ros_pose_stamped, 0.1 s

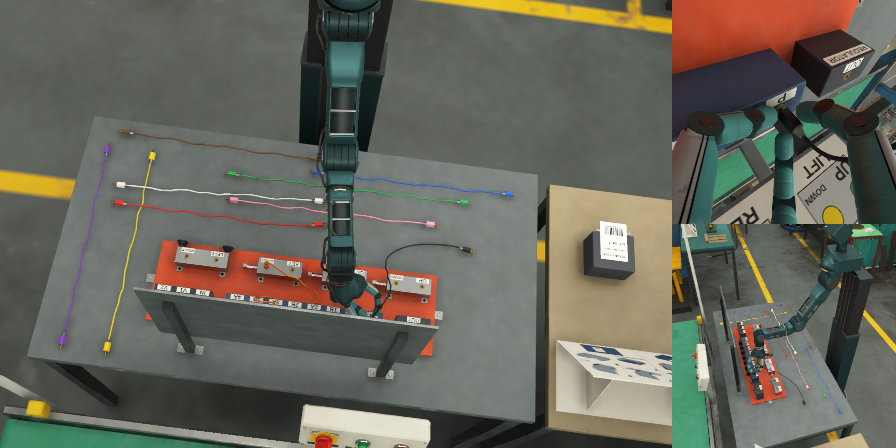R 592 155 96, 36 59 -72, 35 63 69, 23, tips 0 -16 150, 19 11 153, -19 11 153. Base. Camera 1124 29 1927, -39 1 -92, -13 99 6
pose: {position: {x: 0.5924, y: 0.1551, z: 0.0964}, orientation: {x: 0.238, y: 0.897, z: 0.356, w: 0.109}}
gripper: {position: 0.0227}
thumb: {thumb_x: 0.0000, thumb_y: -0.0160, thumb_z: 0.1500}
index: {index_x: 0.0186, index_y: 0.0107, index_z: 0.1527}
middle: {middle_x: -0.0187, middle_y: 0.0108, middle_z: 0.1528}
base: {forward: 0.0000, left: 0.0000, turn_left: 0.000}

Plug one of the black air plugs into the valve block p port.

pose: {position: {x: 0.5921, y: 0.1551, z: 0.0961}, orientation: {x: 0.239, y: 0.905, z: 0.333, w: 0.112}}
gripper: {position: 0.0301}
thumb: {thumb_x: 0.0000, thumb_y: -0.0279, thumb_z: 0.1548}
index: {index_x: 0.0178, index_y: 0.0108, index_z: 0.1525}
middle: {middle_x: -0.0182, middle_y: 0.0101, middle_z: 0.1527}
